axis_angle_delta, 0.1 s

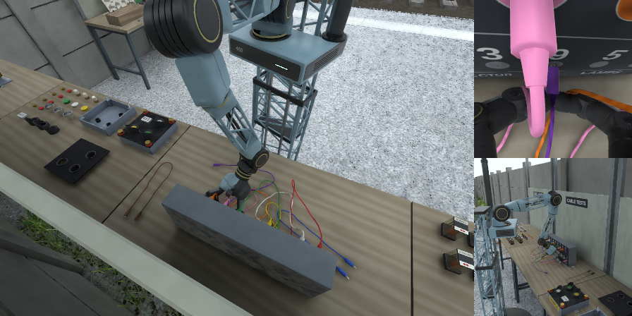R 578 228 48, 64 -2 -77, 19 -97 18, 0, tips 0 -13 155, 30 102 173, 0 9 157, -30 103 174. Camera 781 546 855, -43 -45 -78, -70 71 -3

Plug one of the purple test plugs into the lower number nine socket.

position: 1.5 0.3 0.0; rotation: 0.16 -0.36 -0.92 0.4; thumb: 0.0 1.5 -0.9; index: 0.0 -0.4 0.2; middle: 0.0 -2.5 -1.6; ring: 0.0 0.5 -0.3
